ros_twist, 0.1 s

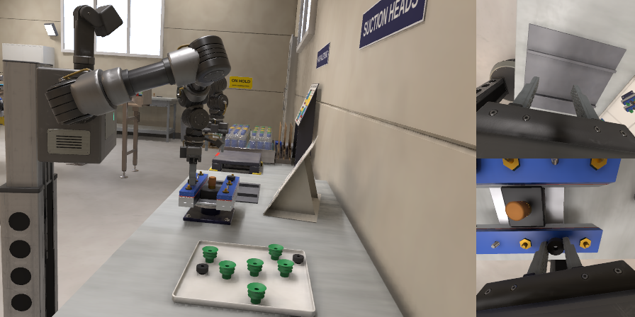R 409 -69 129, 0 -1 -100, -3 -100 1, 28. L 529 391 166, 0 0 -100, 97 -25 0, 61. Base. Camera 328 -1397 450, 17 97 -18, 98 -16 7

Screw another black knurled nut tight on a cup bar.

right_twist: {linear: {x: 0.000, y: 0.000, z: 0.000}, angular: {x: 0.04, y: -0.02, z: -2.28}}
right_gripper: {position: 0.000}
left_twist: {linear: {x: 0.000, y: 0.000, z: 0.000}, angular: {x: 0.00, y: 0.00, z: 0.00}}
left_gripper: {position: 0.061}
cmd_vel: {linear: {x: 0.000, y: 0.000}, angular: {z: 0.00}}
